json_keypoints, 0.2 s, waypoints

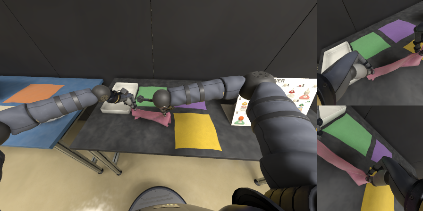R 513 -103 109, -6 -7 -100, 93 -36 -4, 0, tips 14 39 125, 17 52 126, 6 45 63, -10 43 56, -22 41 51. L 580 69 108, -16 -34 -93, -93 35 3, 0, tips 15 -43 126, 16 -56 127, 6 -45 63, -11 -43 55, -22 -42 51. Base. Head -8 46. Camera 130 -11 579, 69 -10 -72, -14 -99 0
{"right": {"points": [520.5, -94.4, 228.3, 503.5, -99.2, 109.1, 522.2, -106.4, 108.4], "thumb": [14.2, 39.1, 125.1], "index": [17.3, 52.0, 125.8], "middle": [6.5, 44.7, 62.7], "ring": [-10.0, 42.9, 55.9], "little": [-21.8, 41.5, 50.8]}, "left": {"points": [599.2, 109.5, 219.4, 570.5, 72.7, 108.4, 589.2, 65.7, 107.7], "thumb": [15.0, -42.8, 125.5], "index": [15.8, -56.1, 126.8], "middle": [6.2, -45.3, 62.6], "ring": [-10.5, -42.8, 55.3], "little": [-22.0, -42.2, 50.6]}, "base": [0.0, 0.0, 0.000], "head": [-0.141, 0.802]}

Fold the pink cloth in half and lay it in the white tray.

{"right": {"points": [521.4, -96.2, 240.2, 504.6, -100.3, 121.0, 523.2, -107.5, 120.3], "thumb": [17.2, 61.2, 116.1], "index": [20.3, 30.2, 116.1], "middle": [6.5, 44.7, 63.1], "ring": [-10.0, 42.5, 55.9], "little": [-21.3, 41.2, 51.0]}, "left": {"points": [598.2, 109.8, 231.2, 569.8, 72.9, 120.2, 588.5, 65.9, 119.5], "thumb": [17.1, -66.2, 116.4], "index": [20.9, -30.1, 115.8], "middle": [6.2, -45.3, 62.7], "ring": [-10.7, -42.8, 55.3], "little": [-22.2, -42.1, 51.1]}, "base": [0.0, 0.0, 0.001], "head": [-0.129, 0.801]}
